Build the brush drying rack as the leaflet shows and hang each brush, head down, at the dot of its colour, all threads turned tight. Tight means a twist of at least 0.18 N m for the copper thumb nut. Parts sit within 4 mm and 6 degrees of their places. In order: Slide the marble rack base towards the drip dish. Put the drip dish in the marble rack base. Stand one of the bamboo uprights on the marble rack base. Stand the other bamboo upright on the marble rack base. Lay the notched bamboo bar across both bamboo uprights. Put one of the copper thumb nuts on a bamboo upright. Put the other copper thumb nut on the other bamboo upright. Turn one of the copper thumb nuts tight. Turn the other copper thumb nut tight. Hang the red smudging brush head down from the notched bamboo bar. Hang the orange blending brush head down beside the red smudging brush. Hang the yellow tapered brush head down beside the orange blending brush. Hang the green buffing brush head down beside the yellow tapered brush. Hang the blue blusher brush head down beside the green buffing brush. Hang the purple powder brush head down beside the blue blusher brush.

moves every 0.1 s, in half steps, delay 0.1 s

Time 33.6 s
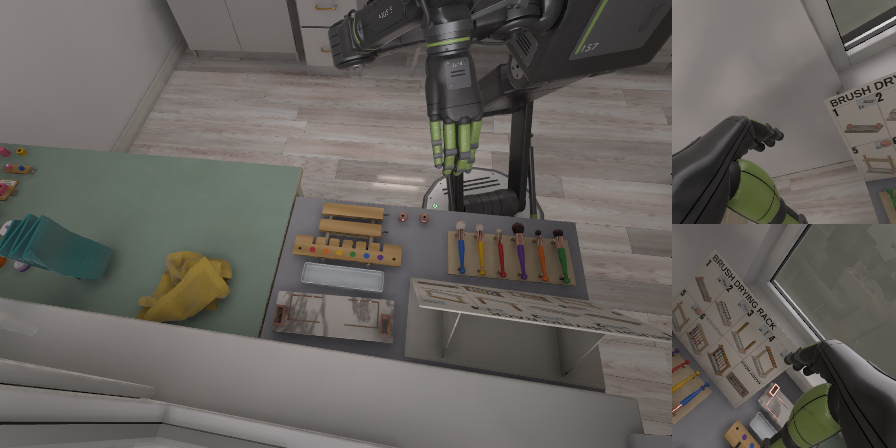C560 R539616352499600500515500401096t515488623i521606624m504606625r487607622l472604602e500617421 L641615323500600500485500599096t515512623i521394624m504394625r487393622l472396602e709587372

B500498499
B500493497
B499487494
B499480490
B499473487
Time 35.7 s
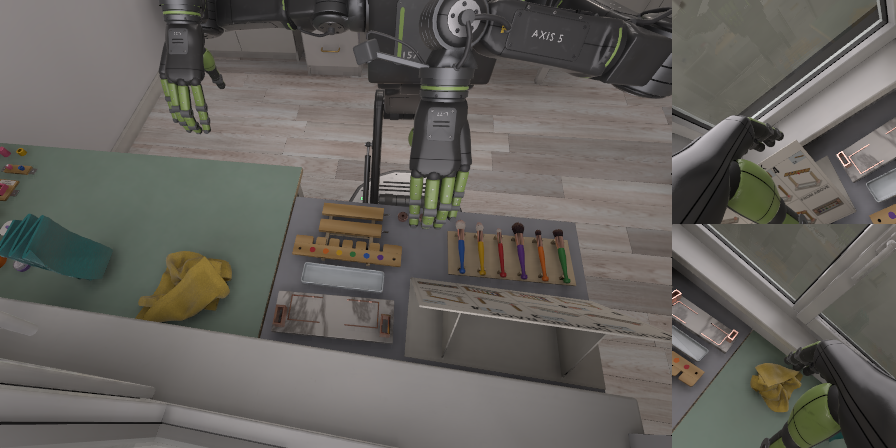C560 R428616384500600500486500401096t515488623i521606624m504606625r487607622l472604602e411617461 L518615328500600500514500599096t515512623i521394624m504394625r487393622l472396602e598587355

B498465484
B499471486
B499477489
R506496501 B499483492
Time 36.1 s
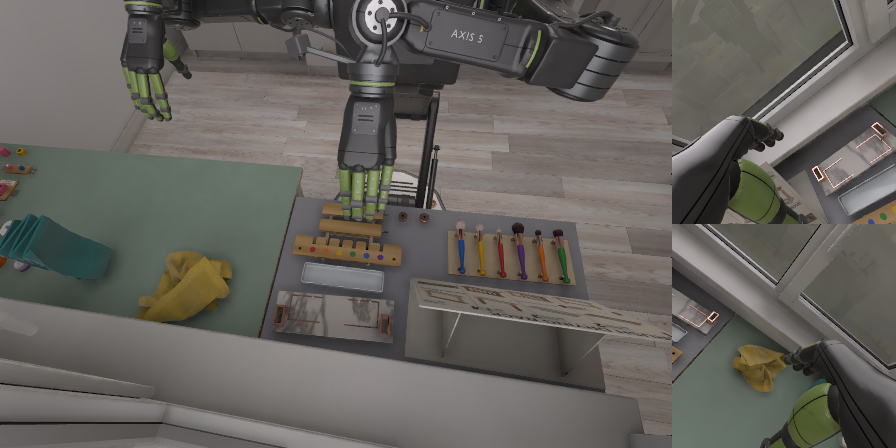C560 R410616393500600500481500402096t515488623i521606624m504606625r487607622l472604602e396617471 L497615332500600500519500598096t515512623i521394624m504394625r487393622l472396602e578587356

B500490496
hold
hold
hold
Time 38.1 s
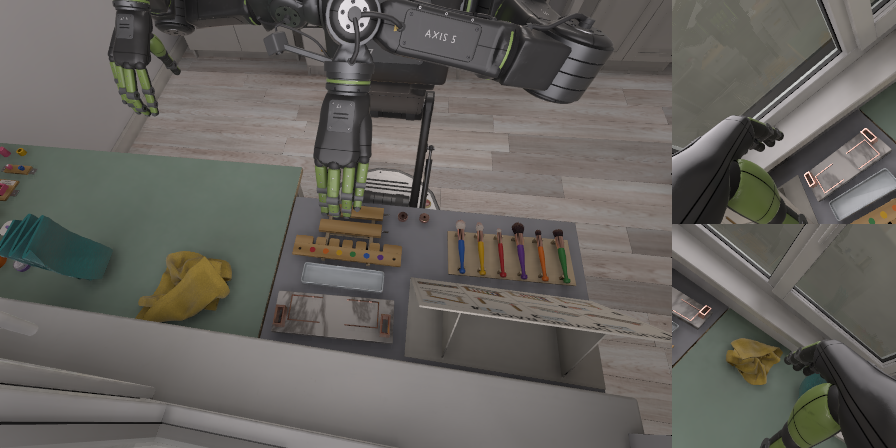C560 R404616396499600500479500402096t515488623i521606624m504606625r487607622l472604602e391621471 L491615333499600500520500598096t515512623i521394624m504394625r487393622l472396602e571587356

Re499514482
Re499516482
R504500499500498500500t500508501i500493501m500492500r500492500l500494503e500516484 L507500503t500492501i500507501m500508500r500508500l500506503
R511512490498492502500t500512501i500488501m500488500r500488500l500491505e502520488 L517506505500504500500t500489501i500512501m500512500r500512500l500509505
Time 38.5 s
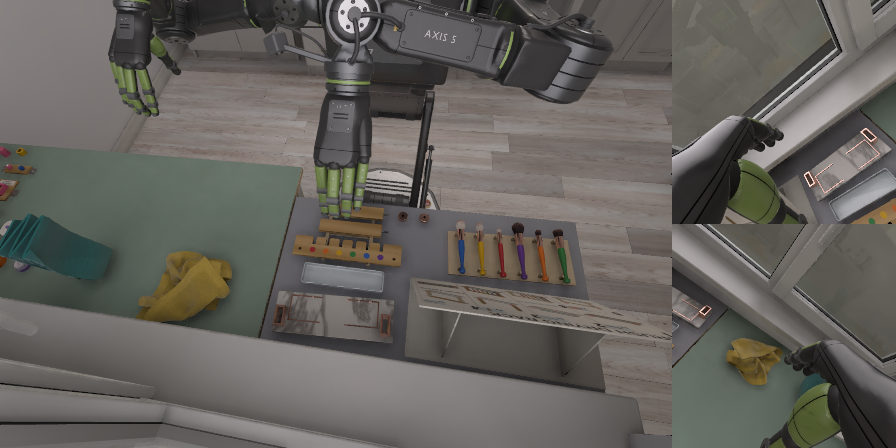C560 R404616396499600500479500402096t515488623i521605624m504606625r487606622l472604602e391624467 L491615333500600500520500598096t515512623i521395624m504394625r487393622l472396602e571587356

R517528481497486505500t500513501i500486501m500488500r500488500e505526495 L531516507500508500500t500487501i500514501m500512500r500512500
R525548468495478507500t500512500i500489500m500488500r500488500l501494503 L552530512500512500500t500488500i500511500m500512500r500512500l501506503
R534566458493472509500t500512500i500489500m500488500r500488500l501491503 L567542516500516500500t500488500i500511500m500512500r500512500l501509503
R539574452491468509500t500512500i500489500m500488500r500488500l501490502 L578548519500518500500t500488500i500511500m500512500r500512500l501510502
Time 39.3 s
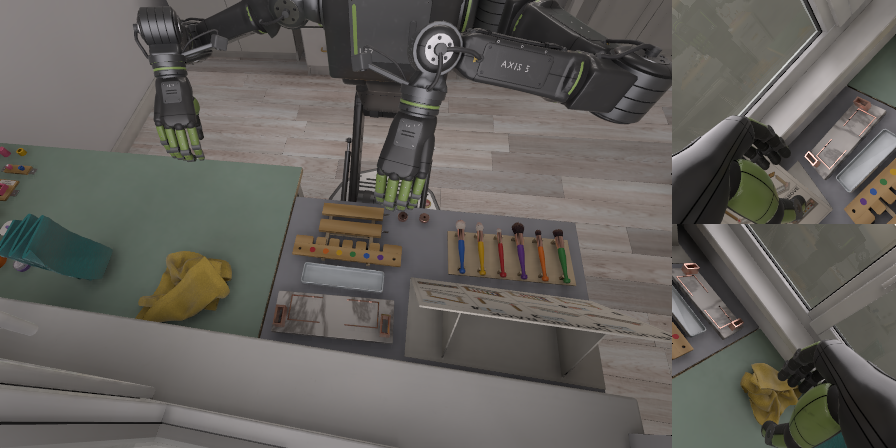C560 R416642379490599490518492402050t515515624i521580626m504580625r488578622l473581609e395638465 L516632339500600499541501591043t515482624i521424626m504424625r488424622l473421609e599599357

R539560448491466509500t500503500m500495500 L580550520502520500500t500498499i500504499m500502499r500501500l500502500e600534543
R537550448491466509500t499498500i500500501m500499500 L576548519500518502500t501485497i500510498m500507499
R537544448492464511500t501513498i500494499m500498499r500499500 L567540516500516500500t500499500i500501500m500501500
R537542448492464511500t500501500i500498499m500499500 L550530513500512500500t500492499i500504500m500502500r500501500
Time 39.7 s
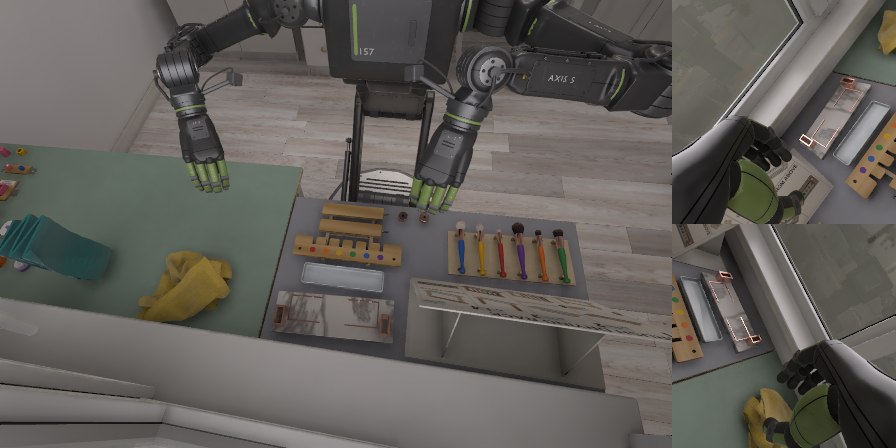C560 R424655367486597482544490411042t515519624i521576626m504576625r488575622l473577609e395640462 L532643343499600499553501585031t516475623i521431624m504427625r488426622l473424609e620608366

R534542446491466509500i500500499 L531518507500508500500t499506502i500496501m500499501
R534542446491466509500i500503500 Lt500503501
R537542448491464509500 L502500502
R537542448491464509500 L500498502t500502500
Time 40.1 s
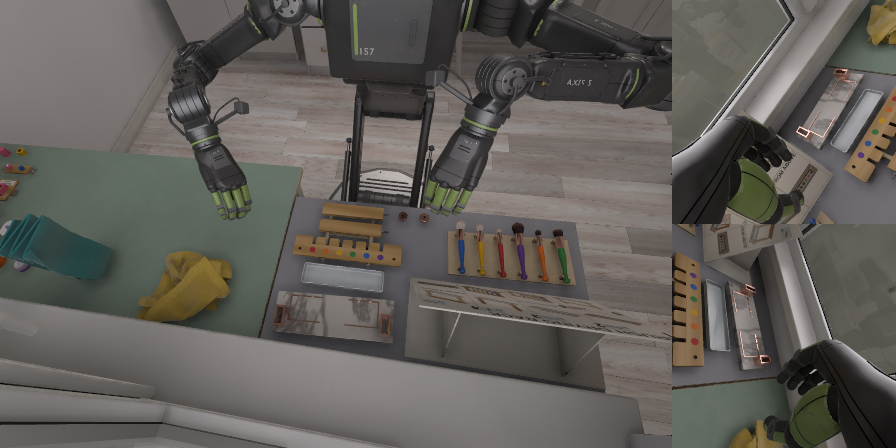C560 R432666353485595471570490429040t515520624i521574625m504575625r488575622l473577609e399648449 L538646344499600499557501582037t515479625i521427625m504427626r488426622l473424609e628611373

R535542450492466511500
R537542450492466511500
R537542450491466509500
R535542448491464509500
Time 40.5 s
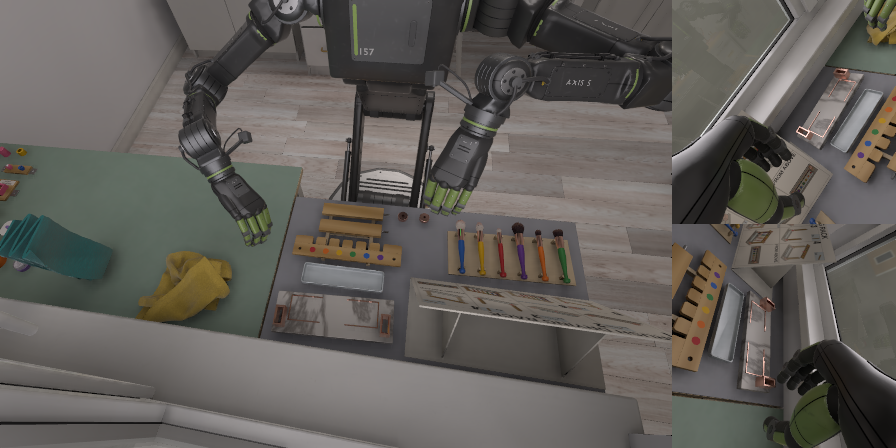C560 R439674342486592463585492447040t515520624i521574625m504575625r488575622l473577609e403653440 L538646344499600499557501582038t515480625i521427625m504427626r488426622l473424609e628610373

R533542448492464511500
R535542450492466511500
R533544448492466511500
R528546447491470509500
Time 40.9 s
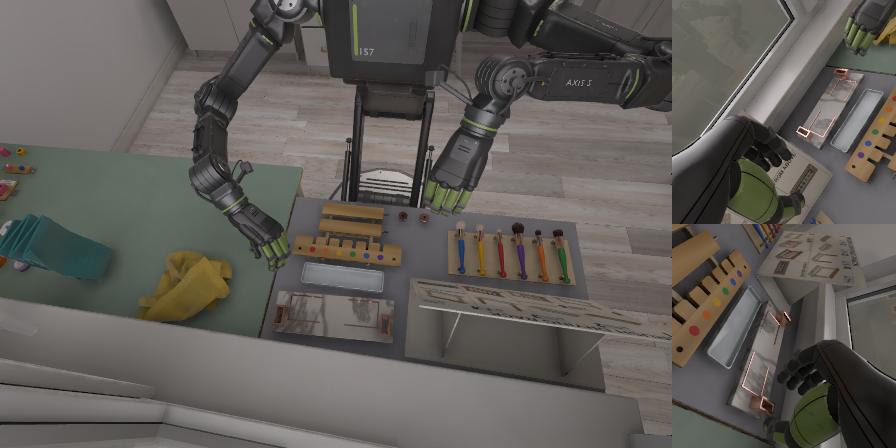C560 R447685329490588454597498475040t515520624i521574625m504575625r488575622l473577609e412658425 L538646344499600499557501582038t515480625i521427625m504427626r488426622l473424609e628610373

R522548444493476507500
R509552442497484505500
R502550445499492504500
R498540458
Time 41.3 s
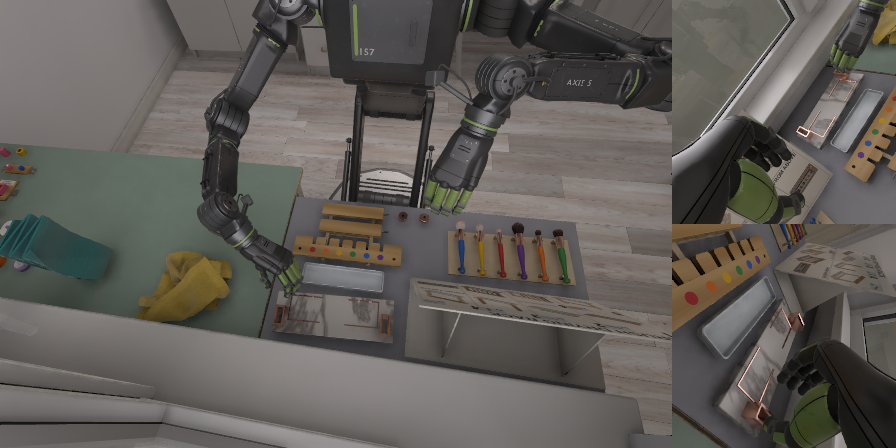C560 R450695317494587451599500488040t515520624i521574625m504575625r488575622l473577609e419659416 L538646344499600499557501582038t515480625i521427625m504427626r488426622l473424609e628610373

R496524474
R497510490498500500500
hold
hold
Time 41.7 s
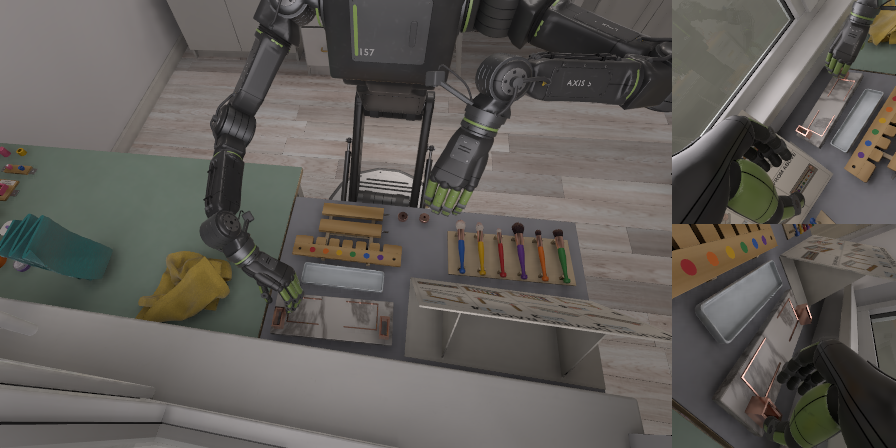C560 R450700312493587450599501488040t515520624i521574625m504575625r488575622l473577609e424659410 L538646344499600499557501582038t515480625i521427625m504427626r488426622l473424609e628610373

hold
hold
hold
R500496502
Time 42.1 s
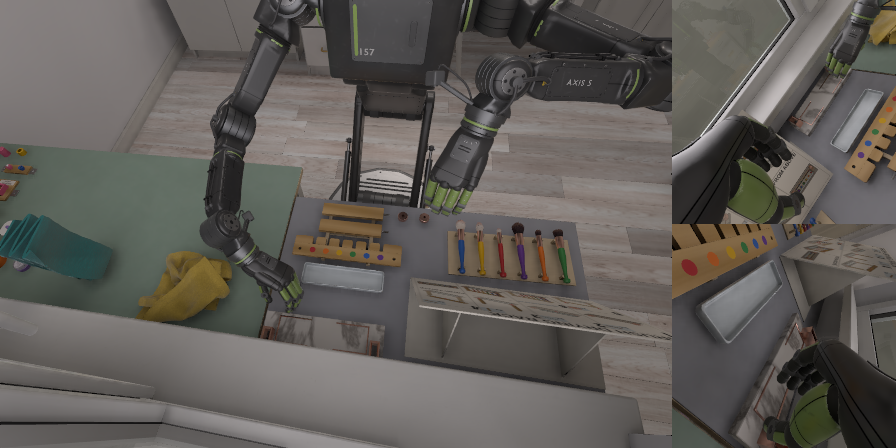C560 R450700312493586450599501488040t515520624i521574625m504575625r488575622l473577609e424659410 L538646344499600499557501582038t515480625i521427625m504427626r488426622l473424609e628610373

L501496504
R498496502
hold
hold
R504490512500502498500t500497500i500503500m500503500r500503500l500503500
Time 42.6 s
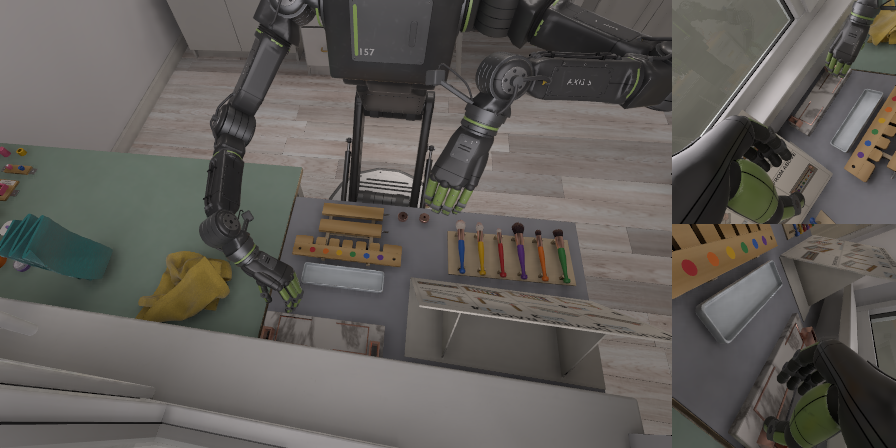C560 R450700312493586450599501488040t515520624i521574625m504575625r488575622l473577609e424659410 L538646344499600499557501582038t515480625i521427625m504427626r488426622l473424609e629610373

R507484519500504498500t500485500i500515500m500514500r500514500l500514499
R510482523499508496500t500475501i500523501m500520501r500519501l500522496
R515482518499516492500t500479500m500520500r500519500
R518488509498524486500i500511499r500513499l500508497
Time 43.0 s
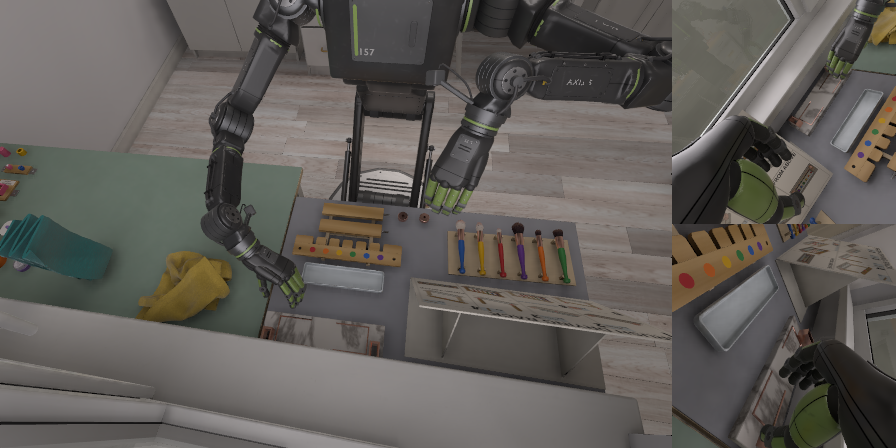C560 R451697315493586450599499485067t515506625i521589626m504587626r488587622l472591608e422660414 L538646344499600499557501582038t515480625i521427625m504427626r488426622l473424609e629610373

R520494499498528484500i500503499l500502499
R523500494500530484500
R523500494500532484500
R521500495498532484500
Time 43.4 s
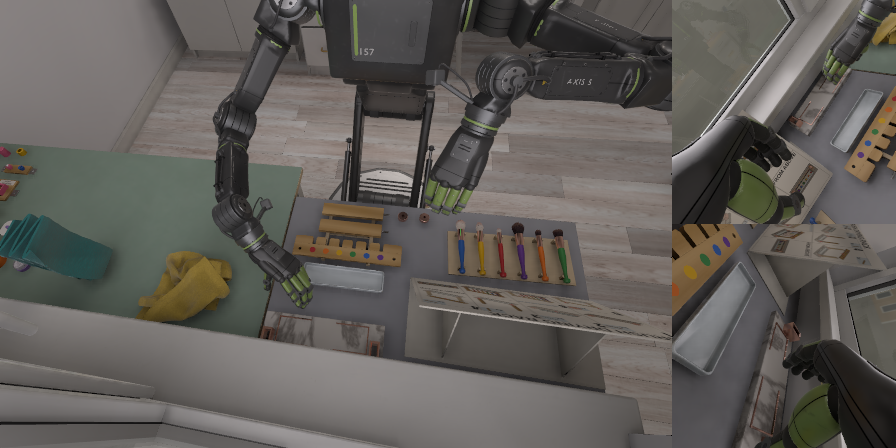C560 R455696315493587451593489465089t515495624i521599625m504599625r487600621l472599605e423664418 L538646344499600499557501582038t515480625i521427625m504427626r488426622l473424609e629610373

R523498494497532482500
R523500494497532482500
R521500493498532484500
R521500493498530484500
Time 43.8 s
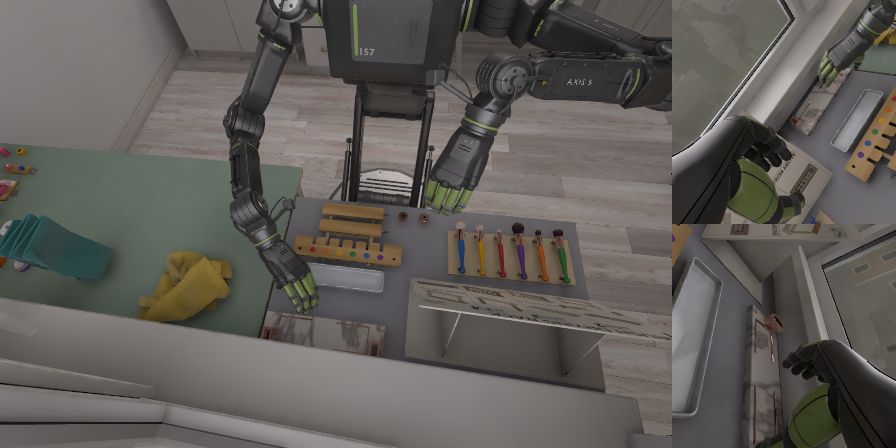C560 R460697314492588452578476442089t515495624i521599625m504599625r487600621l472599605e429671422 L538646344499600499557501582038t515480625i521427625m504427626r488426622l473424609e628610373

R521500495500530484500
R523500494500532484500
R521498493498532484500
R521498493498530484500
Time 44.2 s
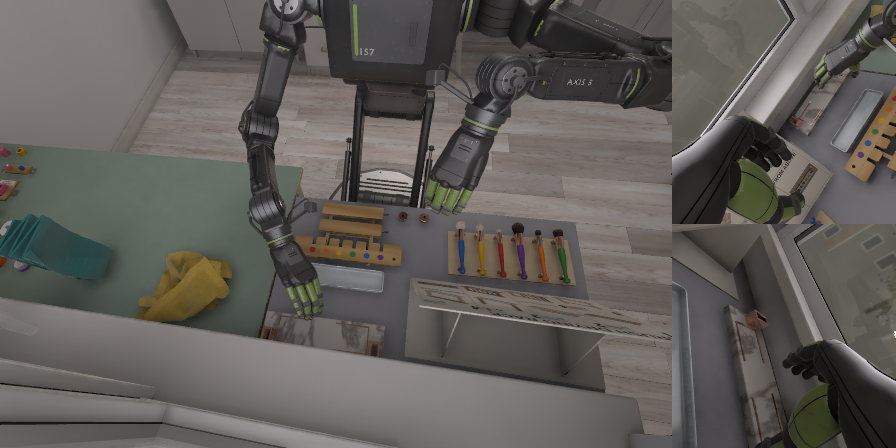C560 R465698312492588454561468427089t515495624i521599625m504599625r487600621l472599605e436676423 L538646344499600499557501582038t515480625i521427625m504427626r488426622l473424609e628610373

R521500495500532484500e553522502
R521502495500532484500e547516501
R521500495498532484500e544514499 L498498502
R521498493498532484500e546512499
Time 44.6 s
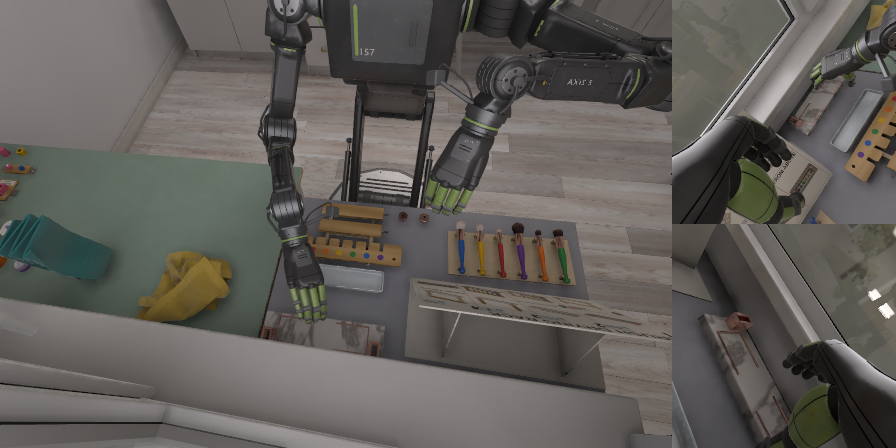C560 R470698310492589455534460415089t515495624i521599625m504599625r487600621l472599605e450681424 L538646344499600499557501582038t515480625i521427625m504427626r488426622l473424609e628610373

R521500495500530484500e550510496
R521500493500530484500e550506494
R521500493498532484500e550504494
R519500495498530486500e545502493
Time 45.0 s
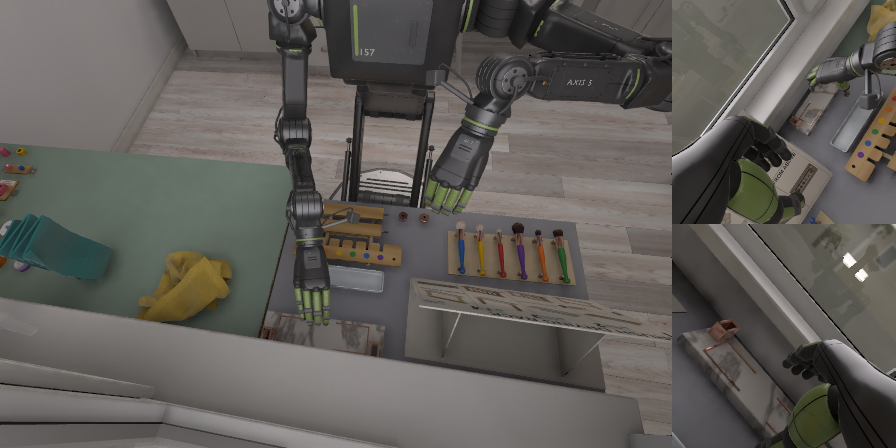C560 R474699308493590457508457410089t515495624i521599625m504599625r487600621l472599605e461683424 L538646344499600499557501582038t515480625i521427625m504427626r488426622l473424609e628610373

R518500497500526488500e537500492
R512498498500520490500e525498492
R508498497499514492500e513496494
Re505498495
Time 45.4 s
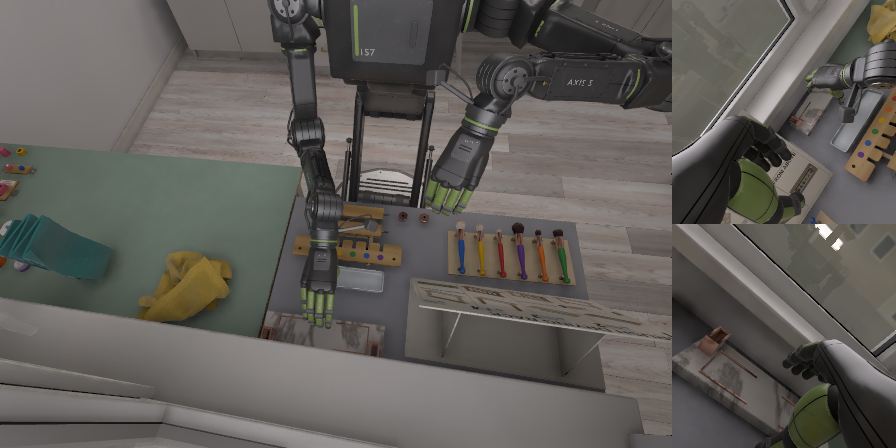C560 R478699307493590458487457411089t515495624i521599625m504599625r488600621l472599605e467683422 L538646344499600499557501582038t515480625i521427625m504427626r488426622l473424609e628610373

hold
hold
hold
Rt517514500r500499500
Rt517525501i500499500
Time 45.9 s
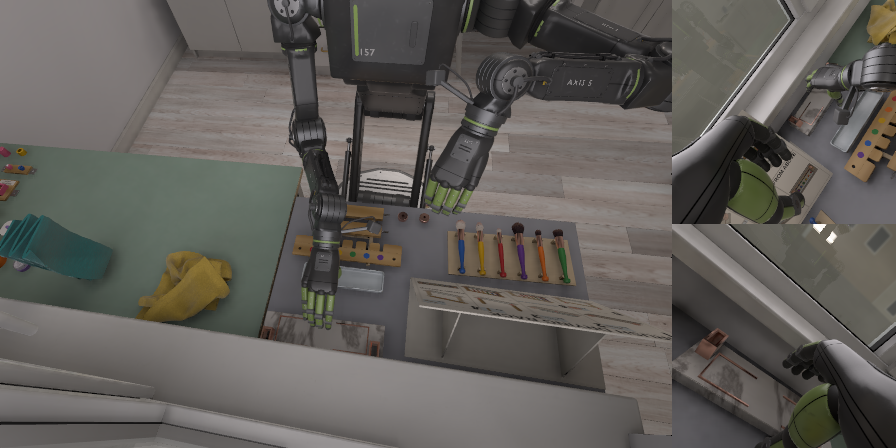C560 R478699307493590458486457411089t515495624i521599625m504599625r488600621l472599605e467683422 L538646344499600499557501582038t515480625i521427625m504427626r488426622l473424609e628610373

Rt515529501
Rt510532495
Rt508535489
Rt506534486
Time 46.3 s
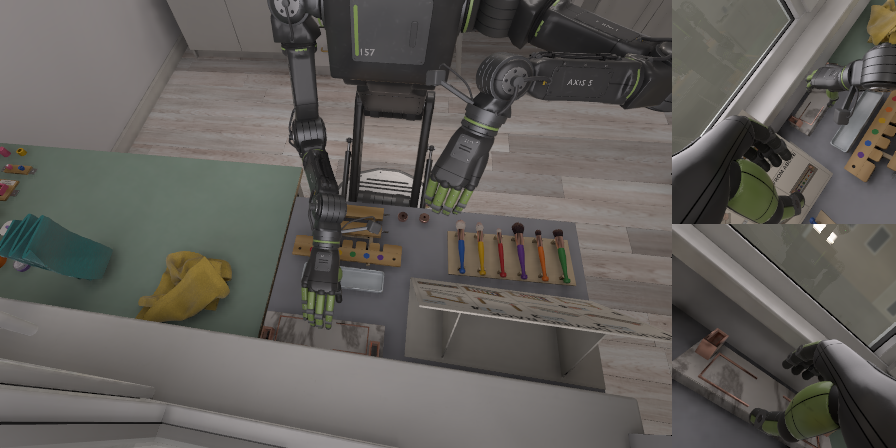C560 R478699307493590458486457411053t536531623i521598625m504599625r488599621l472599605e467683422 L538646344499600499557501582038t515480625i521427625m504427626r488426622l473424609e628610373

Rt502530483
Rt499527481
Rt498521483
Rt499513489
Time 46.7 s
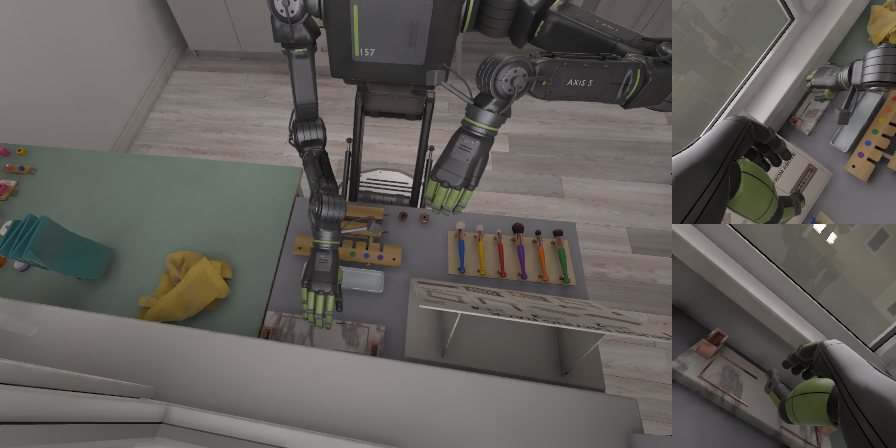C560 R478699307493590458486457411014t539569603i521598625m504599625r488599621l472599605e467683422 L538646344499600499557501582038t515480625i521427625m504427626r488426622l473424609e628610373

Rt502505493l499500500
Rt512503493l499500500
R498500500t512502493
R497518490t512503493e482494489
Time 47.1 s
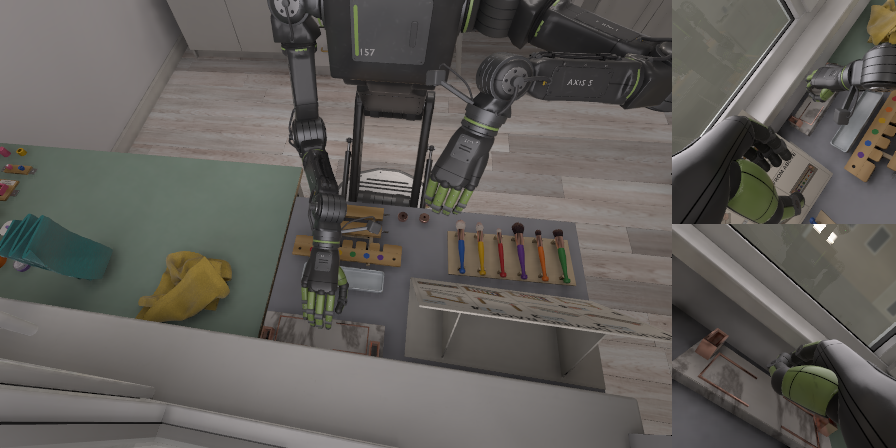C560 R478699307493590458486457411006t543578593i521598625m504599625r488599621l472597606e467683422 L538646344499600499557501582038t515480625i521427625m504427626r488426622l473424609e628610373

R493540479500502500500t510504491e466486477
R487560466t508504491e460478464
R483566458500502498500t506503493e475474455
R485548454t503502495e497474454
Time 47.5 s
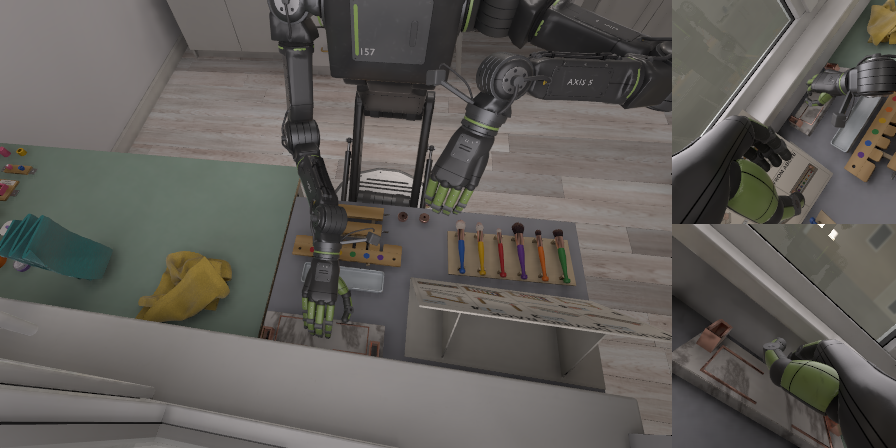C560 R477707302492590458485457411001t558583582i521598625m504599625r488599621l473596606e461680418 L538646344499600499557501582038t515480625i521427625m504427626r488426622l473424609e628610373

R489524453t502501496e511472452
R491508455t501501496e513468452
R492506459t501501497e507466452
R494510475t500501497e503472465
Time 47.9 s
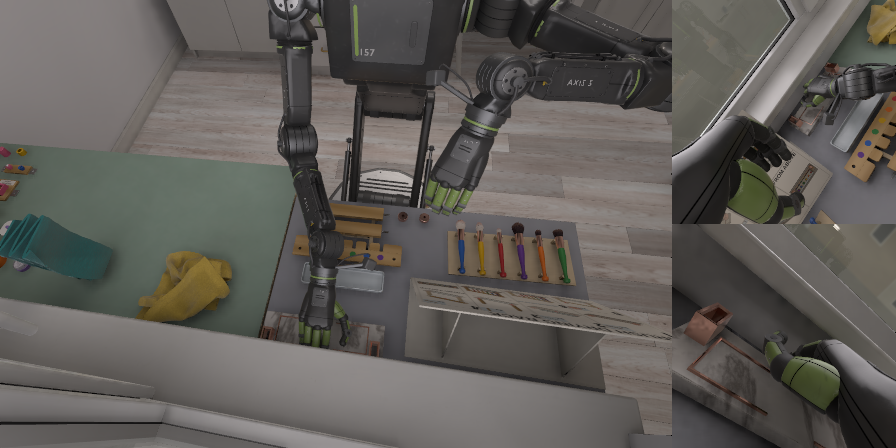C560 R474715291493590458484457411000t561585576i521598625m504599625r488599621l472599605e462674408 L538646344499600499557501582038t515480625i521427625m504427626r488426622l473424609e628610373

R494516489e503482477
R498516498t499501498e502490488
R498514502e501494492
Rt502501499
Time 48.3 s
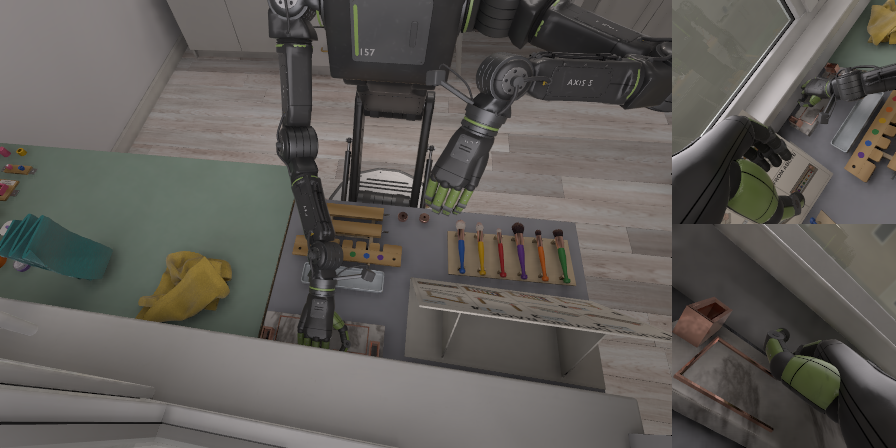C560 R474719287493590458484457411000t560586573i521598625m504599625r488599621l471599605e462669402 L538646344499600499557501582038t515480625i521427625m504427626r488426622l473424609e628610373

R498500502
hold
Rt501500500
hold
R501496506
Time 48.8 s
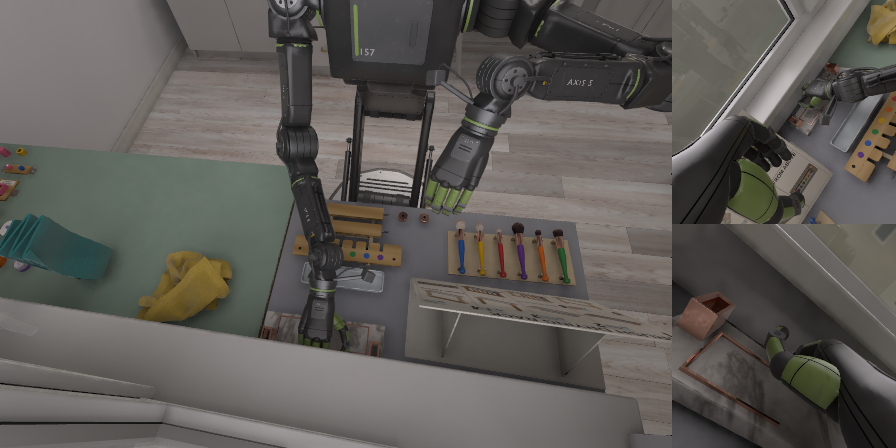C560 R474719287493590457484457411000t563587572i521598625m504599625r488599621l472599605e462669402 L538646344499600499557501582038t515480625i521427625m504427626r488426622l473424609e628610373

R502496510
R500498516
R499498522
R502498526i500498501
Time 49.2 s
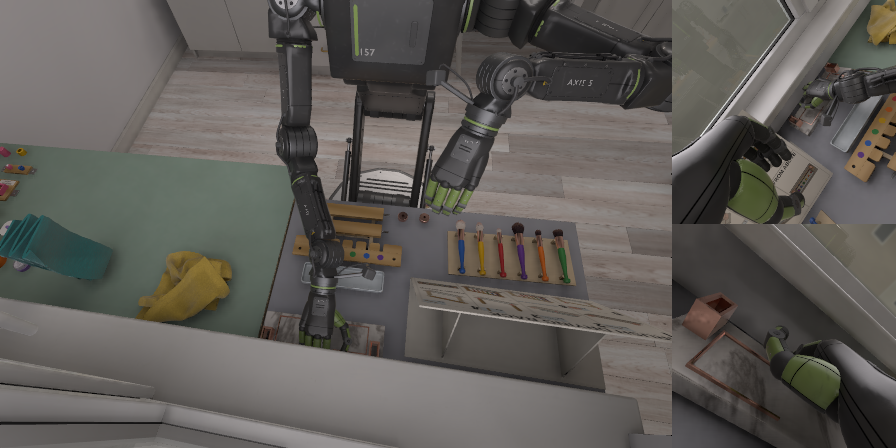C560 R474719289493590457484457411000t563587572i521602624m504600625r487601621l471599605e461671405 L538646344499600499557501582038t515480625i521427625m504427626r488426622l473424609e628610373

R503500532i499494502m500498500r500496501
R505498536500502500500i499494503m500495500r500492502 L499496506500500500500
R506498538i499491503m500491500r500488502 L499496506
R504500538i500485503m500489500r500485502
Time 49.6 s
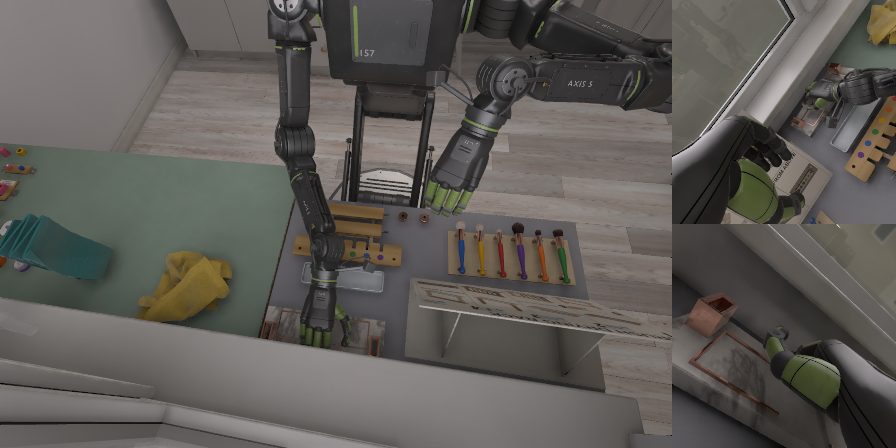C560 R475719294493590458483457411000t563587572i521604625m504601625r487602622l471599605e459675410 L538646344499600499557501582038t515480625i521427625m504427626r488426622l473424609e629610373

R503502536t499500500i500493502m500488500r501485502
R503504534i501496501m500489500r501487501
R505504532i501499500m500493500r501491500
R504504528t499500499i501505498m500495499r501494500
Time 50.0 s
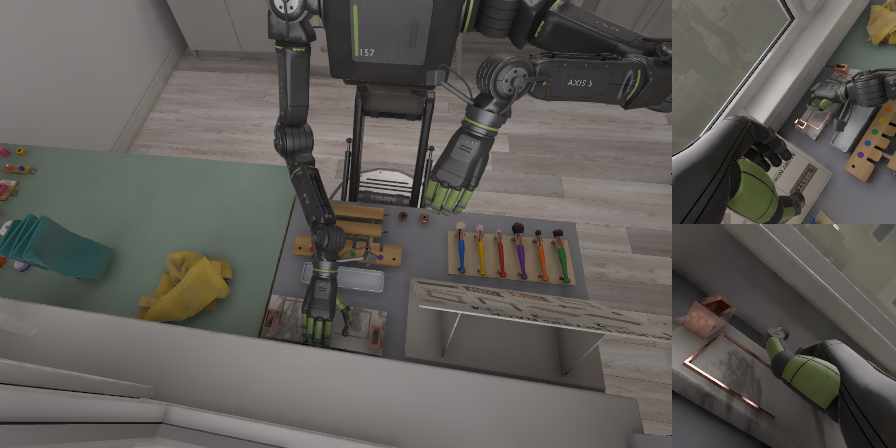C560 R475718299493590457484457411000t562587572i521600626m504596626r487597622l471598605e458678414 L538646344499600499557501582038t515480625i521427625m504427626r488426622l473424609e628610373

R503504522t499500499i501506497m500497499r501496499
R502504516i500506497m500498499r501497499
Rt501500500i499497500
Rt502500501i499494502m501497501
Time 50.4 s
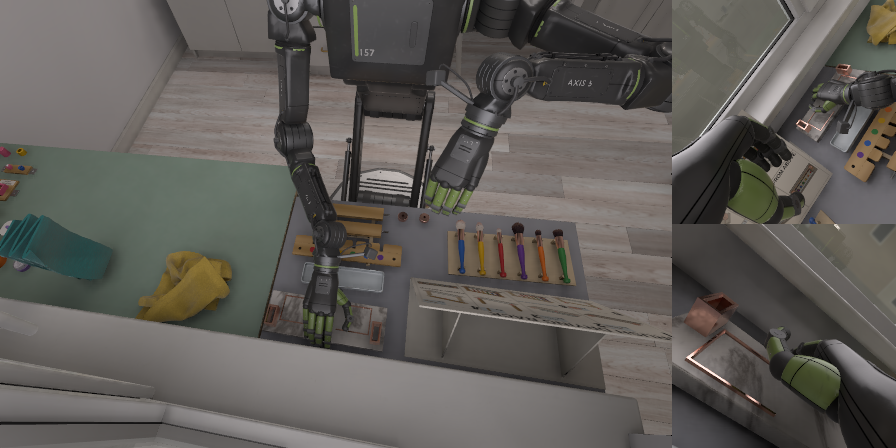C560 R476719301493590458484457411000t561587571i522605623m504599624r488600621l472597606e458679416 L538646344499600499557501582038t515480625i521427625m504427626r488426622l473424609e628610373

Rr501495501
R501500506500502500500i500496502m500496502r501495502
Ri500493502r500495503
Ri500491502m499498501
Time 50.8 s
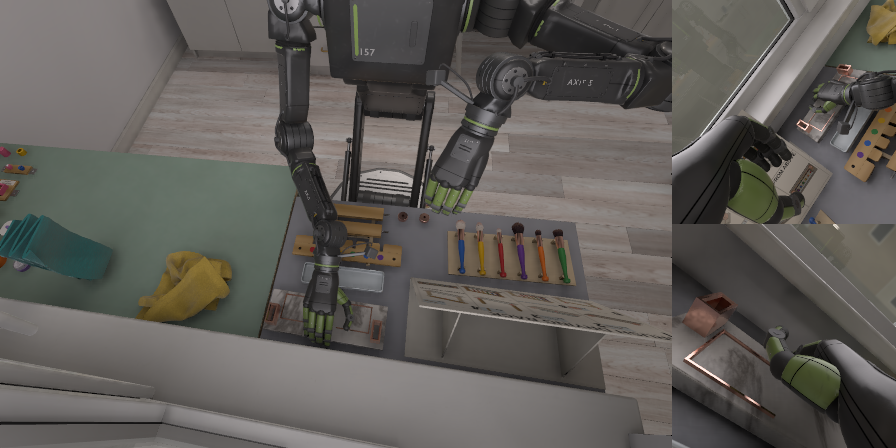C560 R476719301492590458483457411000t563587572i521601625m504597626r488598622l472598605e458679416 L538646344499600499557501582038t515480625i521427625m504427626r488426622l473424609e628610373

R499502504i499490502m499500500r499497502
R499500504m499502499r498500500
R498494502r498502498
R499486506i500495500m500502499r499504497
